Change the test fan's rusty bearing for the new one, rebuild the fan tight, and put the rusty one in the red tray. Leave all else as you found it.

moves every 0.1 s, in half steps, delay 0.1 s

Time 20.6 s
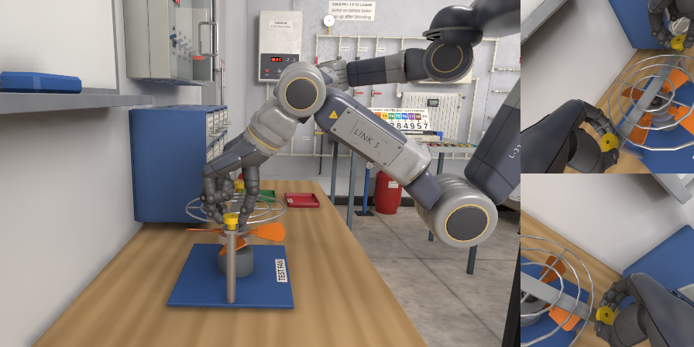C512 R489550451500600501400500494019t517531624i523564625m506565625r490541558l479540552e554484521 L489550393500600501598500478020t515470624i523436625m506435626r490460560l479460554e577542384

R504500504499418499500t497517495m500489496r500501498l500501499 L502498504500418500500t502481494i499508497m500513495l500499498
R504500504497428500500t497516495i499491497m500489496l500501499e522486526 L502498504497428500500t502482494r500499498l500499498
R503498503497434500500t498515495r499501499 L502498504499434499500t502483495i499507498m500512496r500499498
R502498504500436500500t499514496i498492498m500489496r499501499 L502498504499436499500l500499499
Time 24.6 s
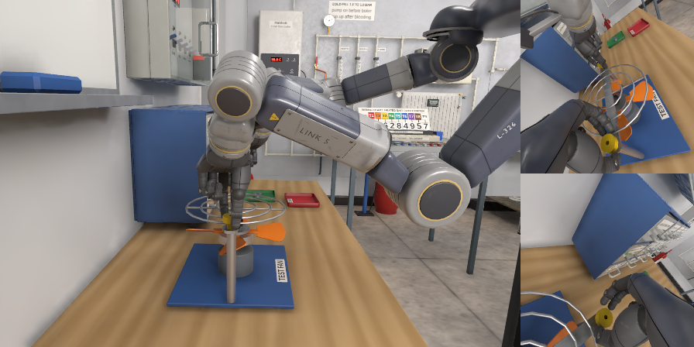C512 R488549452499600500469500595032t515523624i524570625m506571625r490541562l478540556e543501489 L489550393500600499503499400033t515477624i523429625m506429625r490460566l479461560e555527374

R507502501500610497500t500504500i500496500e473448409 L501496499501610501500m500504500
R503496503501586501500t500504500i500494499m500496500e480442431 L504496498501586501500t500497500i500504500m500504500
R501494501500542503500t500502500i499498500m500499500 L504498498500540500500t500497500i500504500m500504500
R501496501499488501500t501510498i499496499m500496498r500500499l500500499 L504500501500488500500m500504500
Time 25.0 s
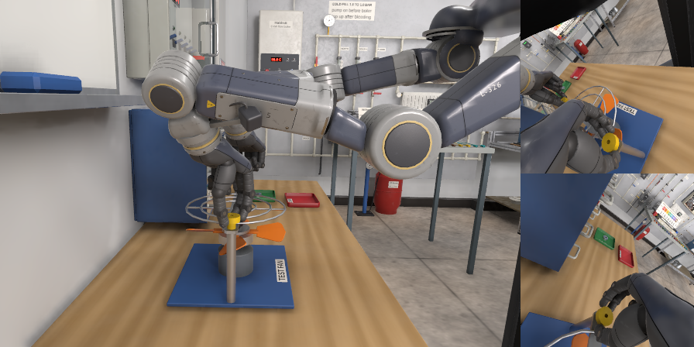C512 R488550452500600500529500596025t515526624i524565625m506567625r490540566l479539560e539492475 L489549392500600500446500416025t515474624i523434625m506434625r490460566l479461560e545513371

R501498501500436500500t502519495i499492498m500492497r500500497l501500497e503496549 L503500503500436500500t500497500m500499500
R503500503500402500500t502519494 L503500503500402500500t500499500m500501500
R503498503500388500500t501519494i499492498m500492497r500500497l501501497e513486594 L503500503500386500500t501489498i499505499m500506498r500500499l500500499e569584529
R503498503500382500500t501522492i498491497m500491496r500500497l501500497 L503500503500382500500t502479493i499510496m500512495r500500497l501500497
